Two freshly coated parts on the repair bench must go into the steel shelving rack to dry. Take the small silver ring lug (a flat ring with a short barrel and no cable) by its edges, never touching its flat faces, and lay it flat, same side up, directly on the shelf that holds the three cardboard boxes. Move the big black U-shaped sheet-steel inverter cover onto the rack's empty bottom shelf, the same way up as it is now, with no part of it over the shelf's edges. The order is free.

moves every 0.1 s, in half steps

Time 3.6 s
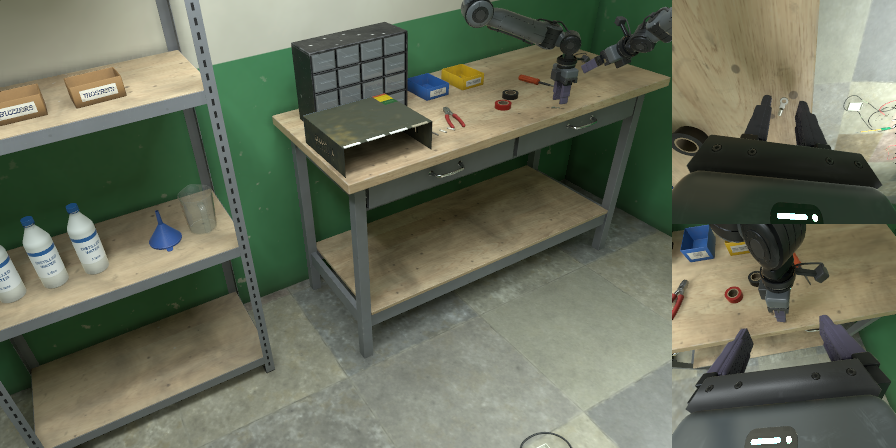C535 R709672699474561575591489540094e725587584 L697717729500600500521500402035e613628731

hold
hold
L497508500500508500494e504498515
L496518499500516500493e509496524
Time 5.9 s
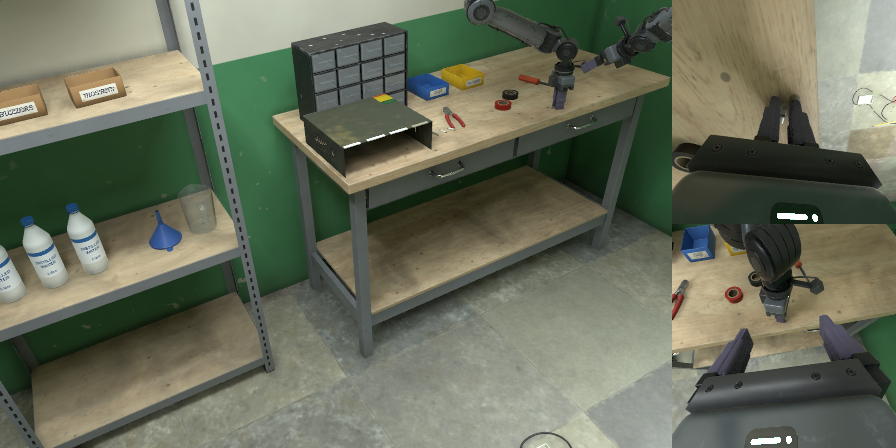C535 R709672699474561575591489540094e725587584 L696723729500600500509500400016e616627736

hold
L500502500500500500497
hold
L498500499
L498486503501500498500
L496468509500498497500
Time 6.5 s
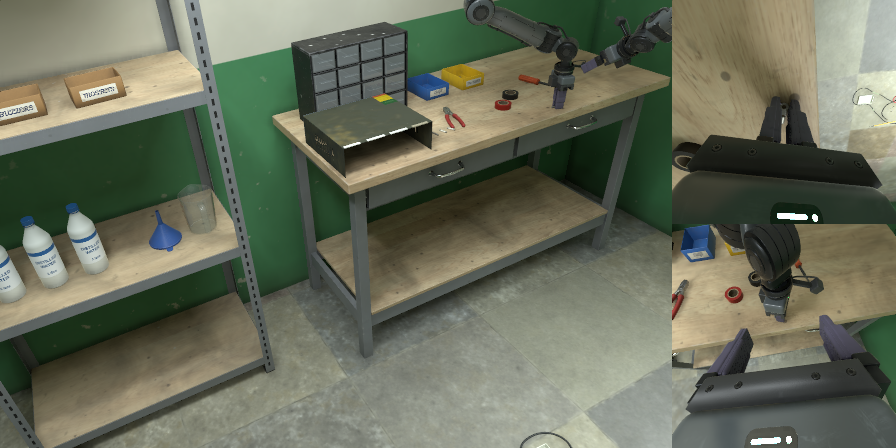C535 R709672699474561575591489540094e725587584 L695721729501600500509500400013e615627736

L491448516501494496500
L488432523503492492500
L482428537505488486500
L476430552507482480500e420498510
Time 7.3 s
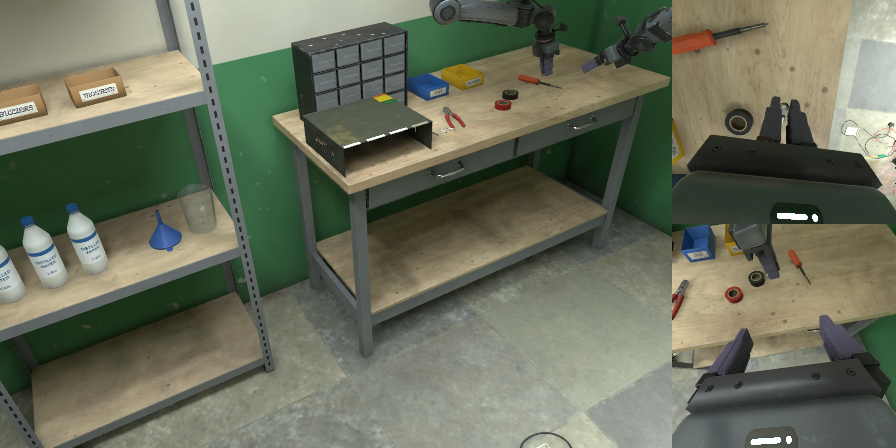C535 R709672699474561575591489540094e725587584 L686693748523597511532503405013e585625742

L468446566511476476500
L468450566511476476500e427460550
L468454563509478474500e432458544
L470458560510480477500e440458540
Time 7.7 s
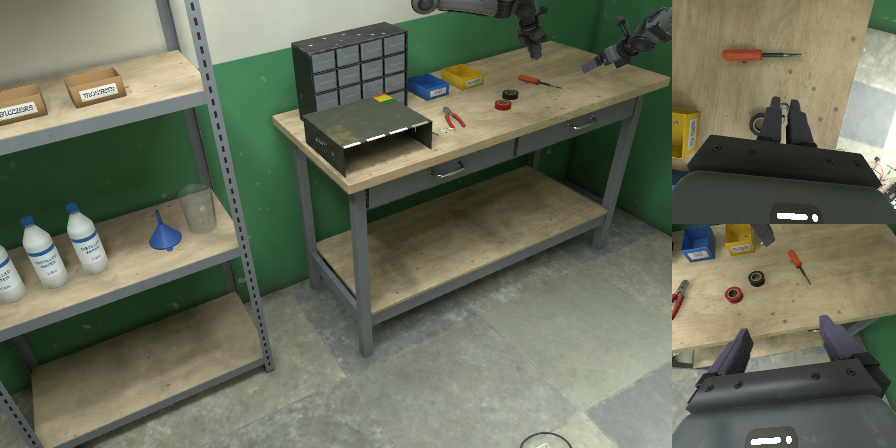C535 R709672699474561575591489540094e725587584 L679682762538589523549502413011e569617752

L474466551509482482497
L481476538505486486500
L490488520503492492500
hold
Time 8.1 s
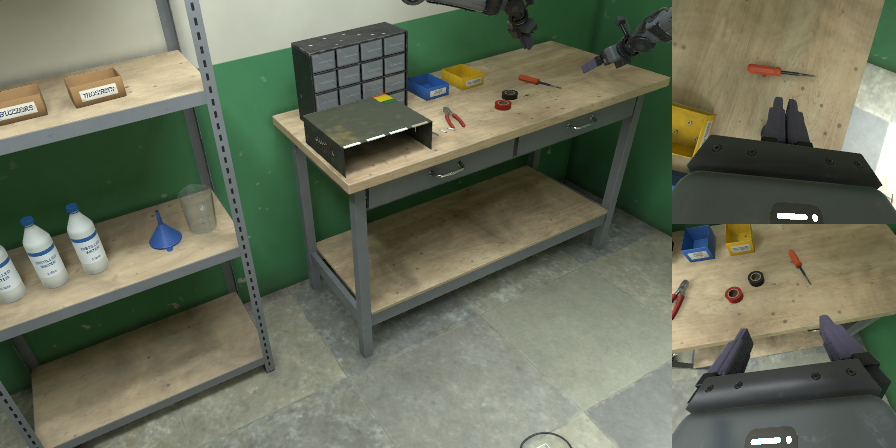C535 R709672699474561575591489540094e725587584 L675676771545584531558500418007e562611757

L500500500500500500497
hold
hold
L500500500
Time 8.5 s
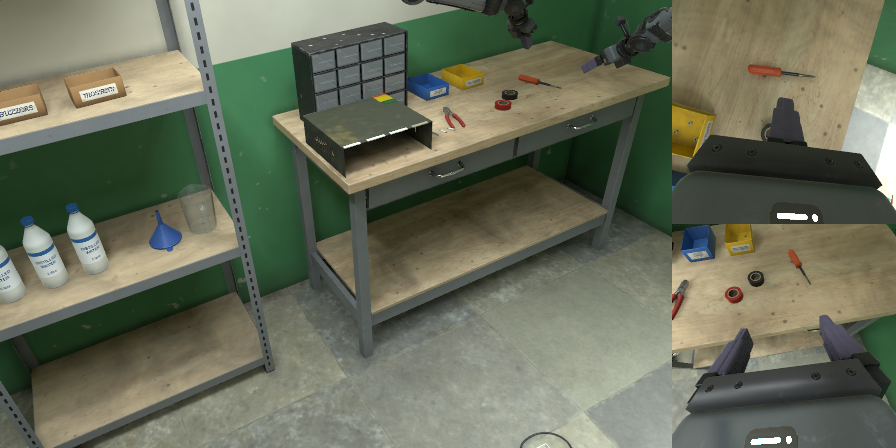C535 R709672699474561575591489540094e725587584 L675676771545584531558500418000e562611757

hold
hold
L501506498497492500500
L500514497492484501508
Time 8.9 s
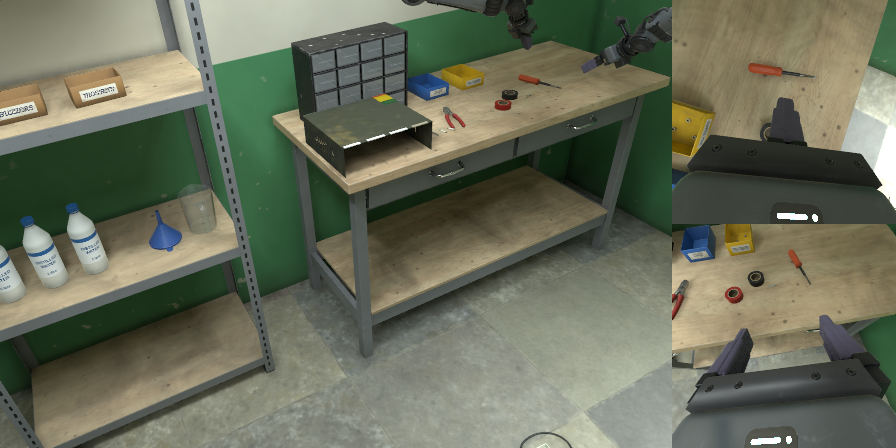C535 R709672699474561575591489540094e725587584 L675677771543584532561499421000e562612756

L500522493486478502500
L500524493483474502510
L500528493482470504500
L500528493482468504513
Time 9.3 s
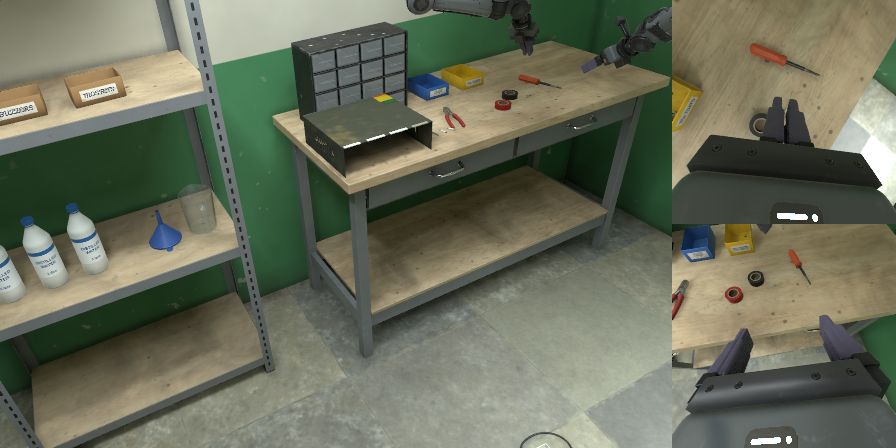C535 R709672699474561575591489540094e725587584 L675683769535589529576491436013e566617748

L500528493482468504500
L500528493483468502503e529526444
L499530492483468502500e532524444
L500530490482468504504e536520449
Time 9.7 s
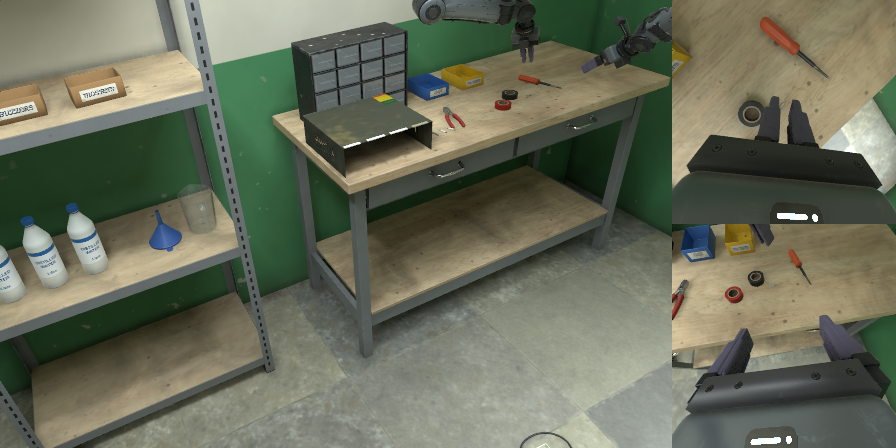C535 R709672699474561575591489540094e725587584 L675690767526594524590486458020e572623735

L502528491482468504500
L502526491482468504504
L500528490482468504500
L502528491483468502504
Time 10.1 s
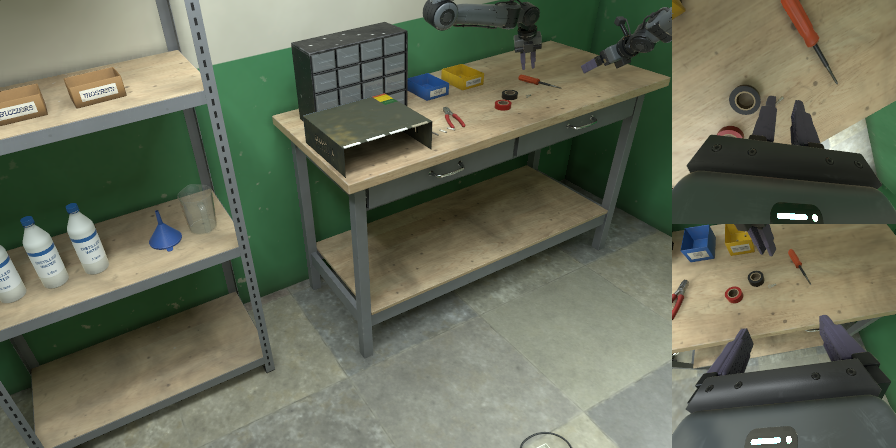C535 R709672699474561575591489540094e725587584 L675696765518597516597484483028e581627725

L502528491482468504500
L502528491480468503503
L503526490482468501500
L501528488482468504504
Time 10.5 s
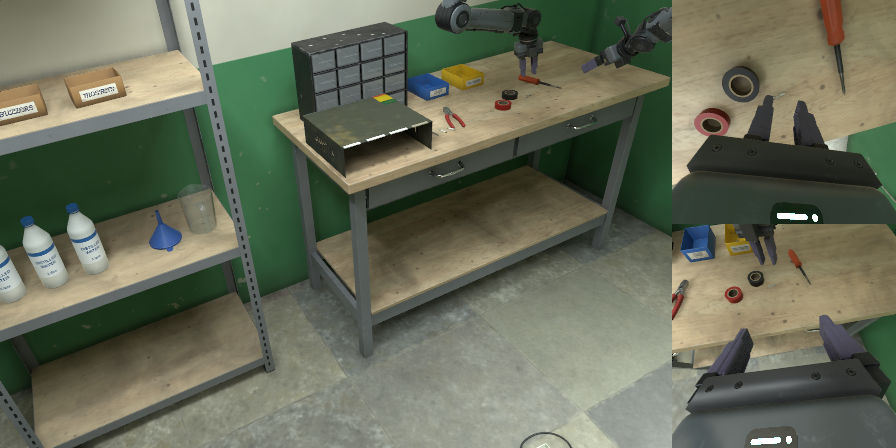C535 R709672699474561575591489540094e725587584 L676701763514599507599485506031e590628717

L502528491482468504500
L503526492482468504504
L503526490482468504500
L503526490483468502503
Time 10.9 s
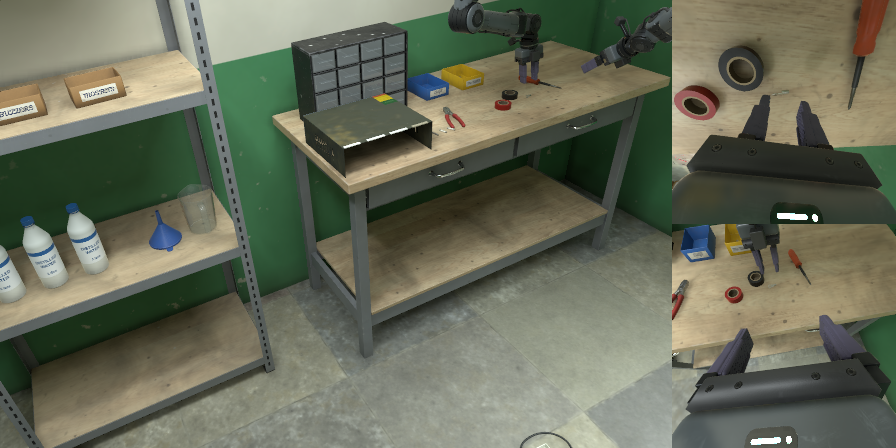C535 R709672699474561575591489540094e725587584 L676708761511599494593492535042e600629711

L503526490483468502500
L503524492485472504500
L502514497490484503500
Le495502514
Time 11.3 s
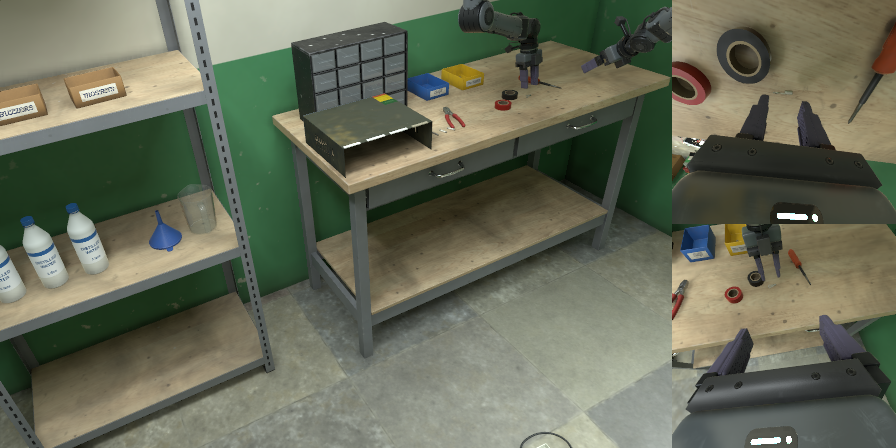C535 R709672699474561575591489540094e725587584 L677712759511599487586497551042e608628709

L497500500e479506524
Le481506526
L500500500500500500500e484504525
L501500498500500500503e487502528
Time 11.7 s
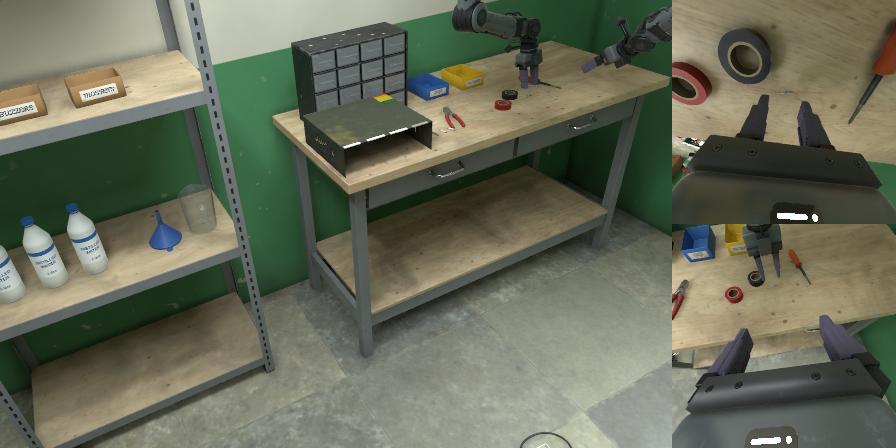C535 R709672699474561575591489540094e725587584 L677712760510599487586497551042e603629715

L500504497497496500500e495502524
L501510496493488500500e507500510
L502510497493488500500e513500500
L502504497
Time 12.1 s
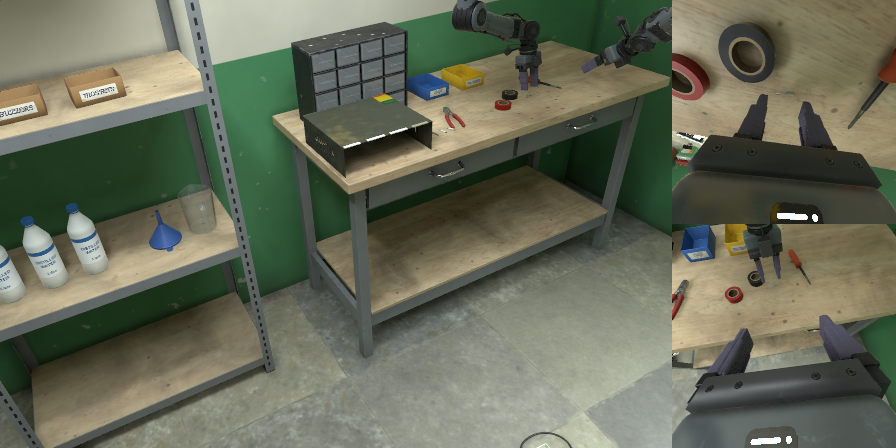C535 R709672699474561575591489540094e725587584 L677714759511598484583500556045e604629717

hold
hold
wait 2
L499510502
L499520502
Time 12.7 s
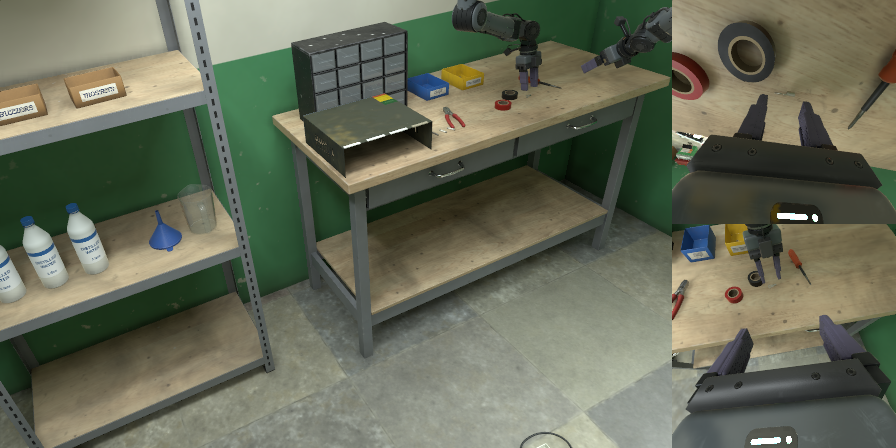C535 R709672699474561575591489540094e725587584 L677714759511598484583500556045e604629718

L500528500
L501532498499498502500
L500530500
L499524502
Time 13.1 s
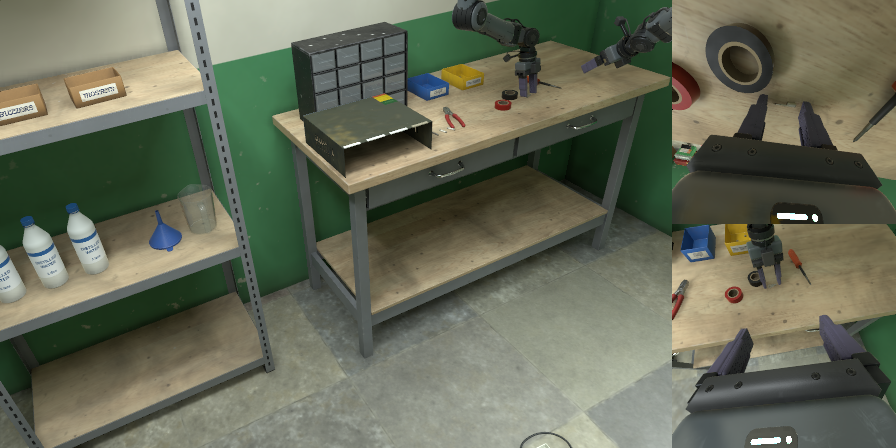C535 R709672699474561575591489540094e725587584 L677721759510598484582501557045e605629721

hold
hold
hold
hold
L501500498500500500497
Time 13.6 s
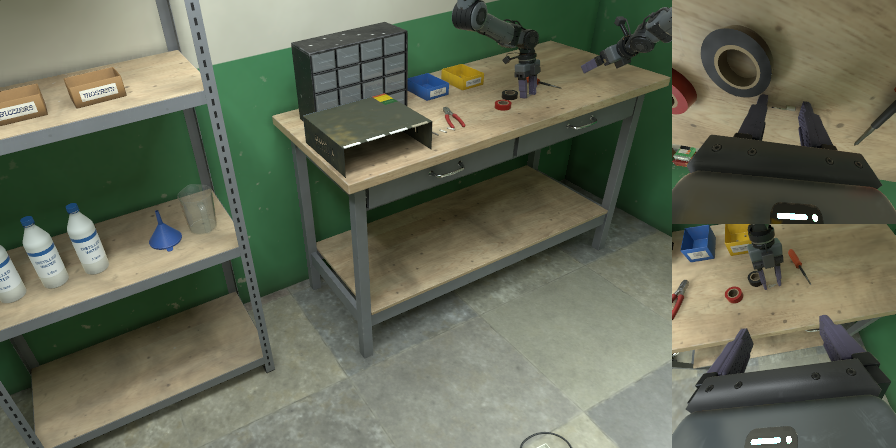C535 R709672699474561575591489540094e725587584 L677722759511598484582500557045e605629722

hold
hold
hold
hold
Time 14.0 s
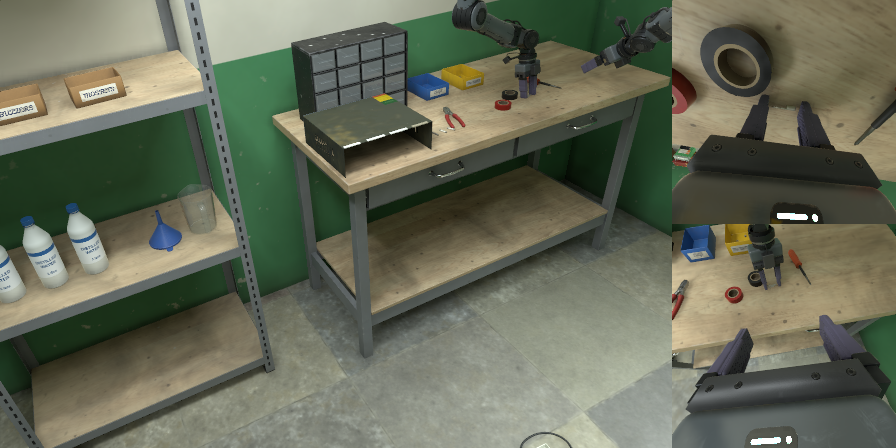C535 R709672699474561575591489540094e725587584 L677722759511598484582500557042e605629722

L500500500500500500497
hold
L500500500500500500497
hold
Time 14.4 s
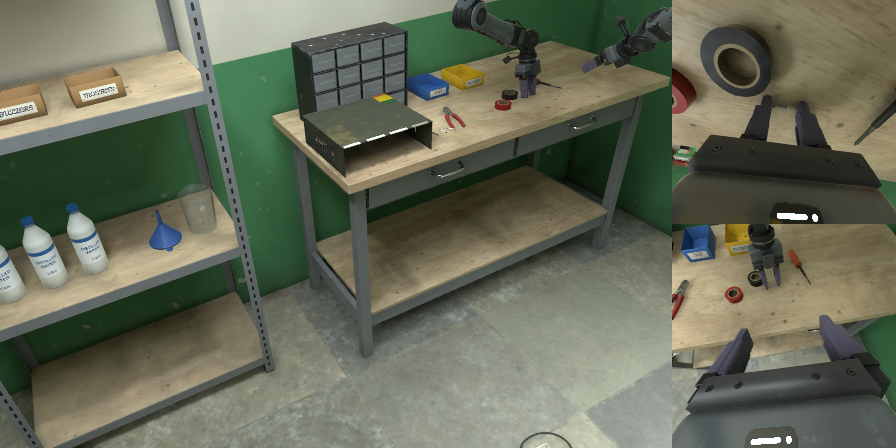C535 R709672699474561575591489540094e725587584 L677722759511598484582500557036e605629722

L500500500500500500497
hold
L500500500500500500497
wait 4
L500494500502502501500
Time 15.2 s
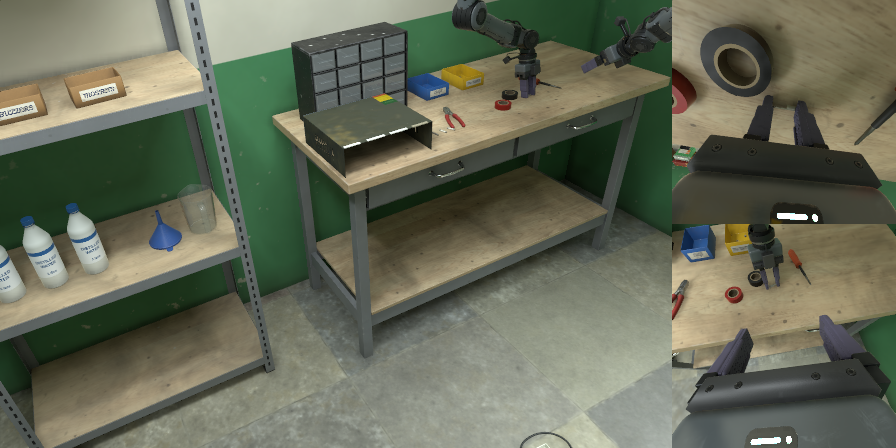C535 R709672699474561575591489540094e725587584 L677722759511598484582500557032e605629722

L501486498506504502500
L500486500514508505500
L502490501518512509500
L503494502523516510500
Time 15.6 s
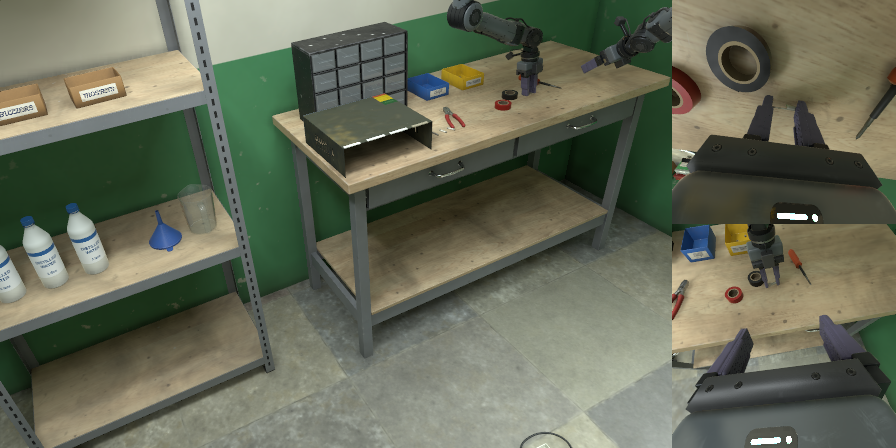C535 R709672699474561575591489540094e725587584 L677719759506600493586499552032e601629724

L506496502527518510500
L503498502530518513500
L506496502529518514500
L504496501528520513500
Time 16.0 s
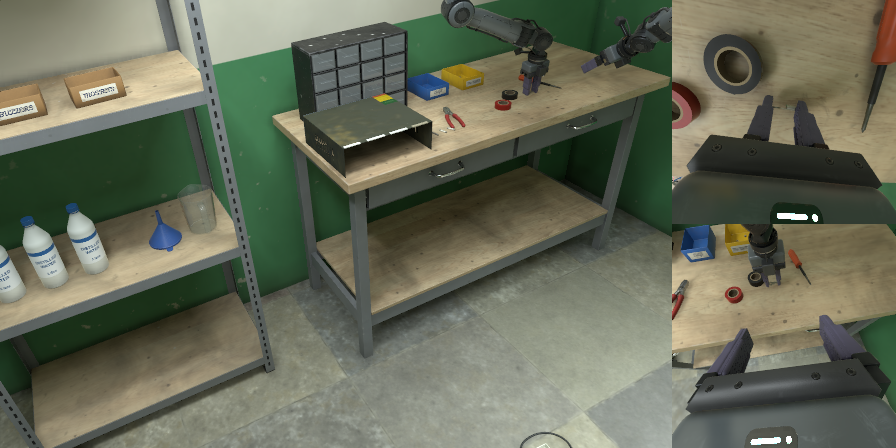C535 R709672699474561575591489540094e725587584 L678718759497599514592497539032e598628738

L506496502529520512500
L503498502529520512500
L506496502529520512500
L504498501530518510500
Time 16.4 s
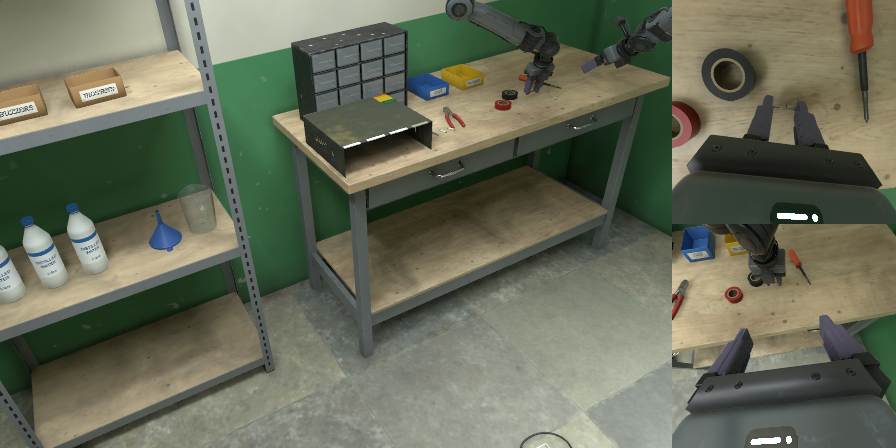C535 R709672699474561575591489540094e725587584 L679718760493593537597498524032e604625750

L506498502530518507500
L504500501531520506500
L504500501530520503500
L504502501532520501500
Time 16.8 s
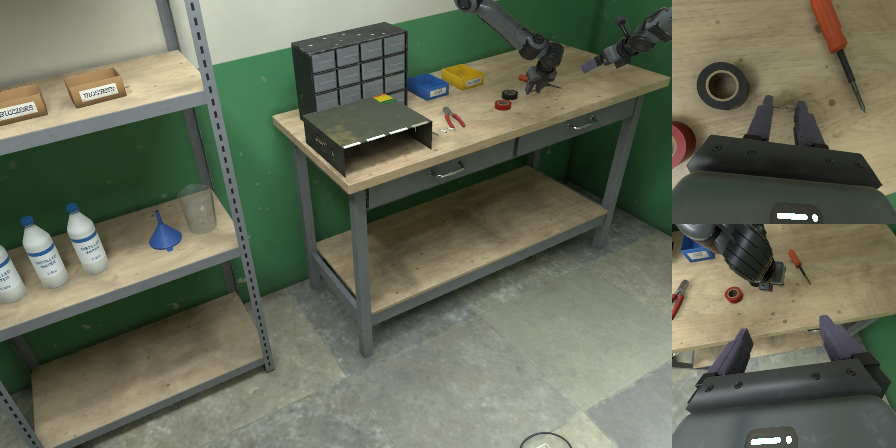C535 R709672699474561575591489540094e725587584 L681717761496581558600498509032e614621757

L503500502532518501500
L506500502532518501500
L504500501532520501500
L506500499530520500500
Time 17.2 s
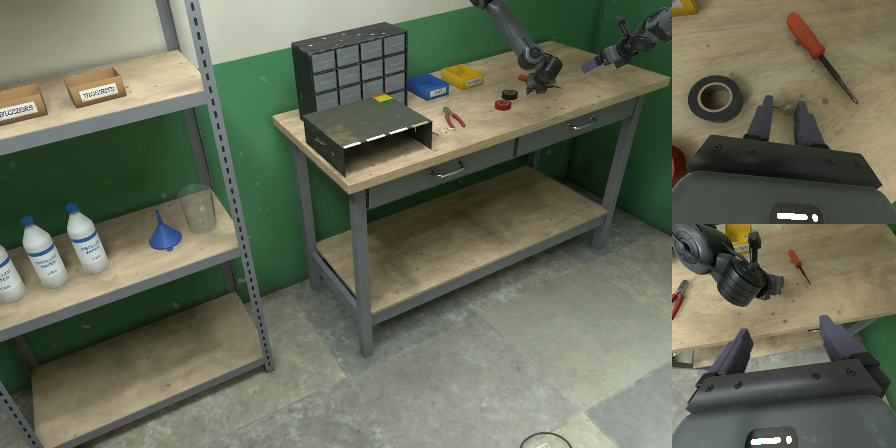C535 R709672699474561575591489540094e725587584 L681718761504567574600497496032e626619756

L506500499529518502500
L504504501524514501500
L503508500517510500500
L501510498510506500500
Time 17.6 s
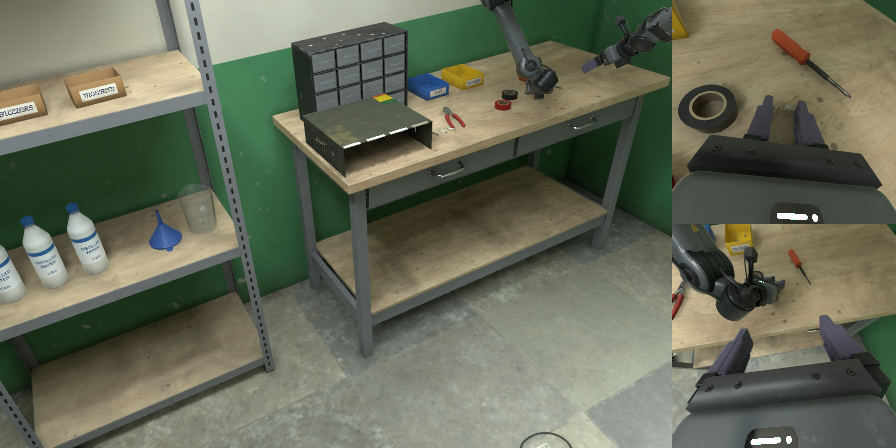C535 R709672699474561575591489540094e725587584 L683718761515550586599500483032e632620748

L501510498
hold
hold
hold
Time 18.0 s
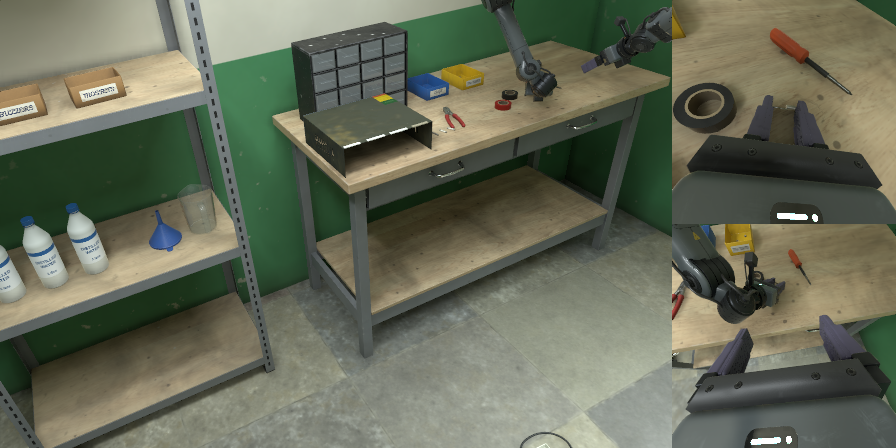C535 R709672699474561575591489540094e725587584 L683719761516548586598500482032e632621746

hold
L500500500500500500516
hold
hold
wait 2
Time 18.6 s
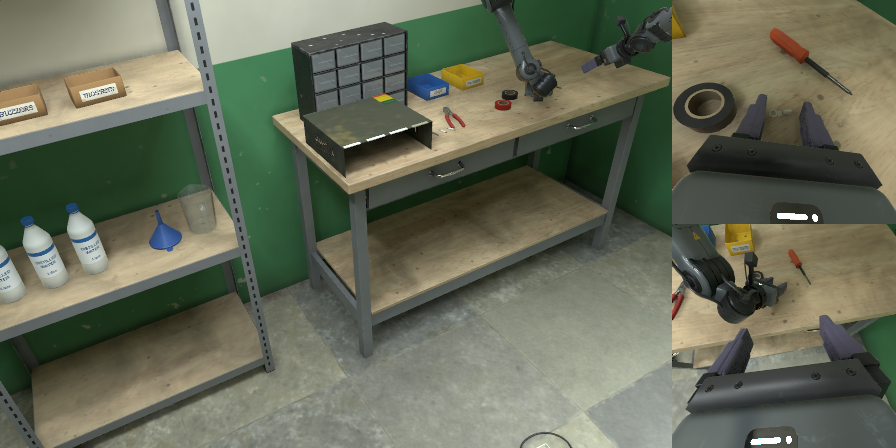C535 R709672699474561575591489540094e725587584 L683719761516548586598500482048e632621746

hold
hold
hold
L500490500496506505500
L500480500493512510500
